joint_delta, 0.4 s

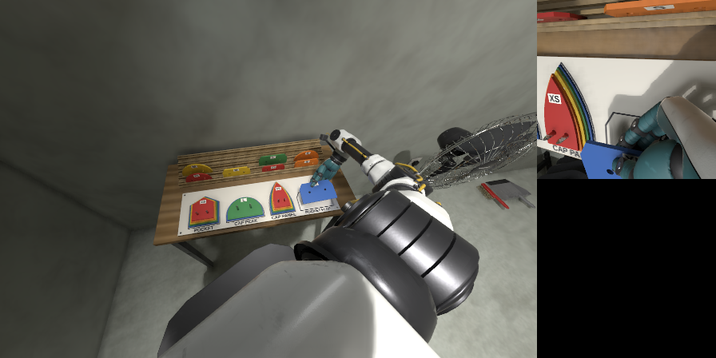R joints 0 56 65 96 -92 39, 275 -458 73, -27 93 -25, 36 -15 -92, 0, tips 16 40 123, 21 54 126, 4 52 125, -13 50 121, -26 50 108. Torso joints 427. Base. Head -37 55. Camera 50 -50 727, 46 -34 -82, -60 -80 0

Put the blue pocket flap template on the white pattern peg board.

R491492489499528491500t501538478i498474486m501490494r501496499l501499500 B500500500
